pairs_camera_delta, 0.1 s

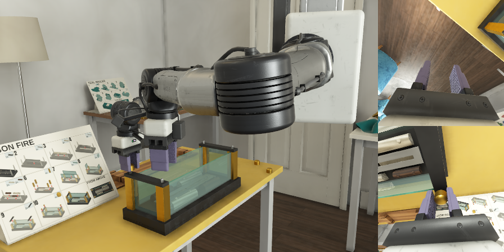R -190 127 1146, 3 97 23, -61 20 -77, 26. L -56 80 804, 2 97 23, 28 -23 93, 44. Base. Camera 1369, -3 -97 -23

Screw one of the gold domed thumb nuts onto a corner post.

R: position x=-1 y=+1 z=-1 rotation rx=+0.1 ry=-0.2 rz=+0.5 grip=-25 | L: position x=+0 y=+0 z=+0 | base forward=+0 left=+0 turn_left=+0.0
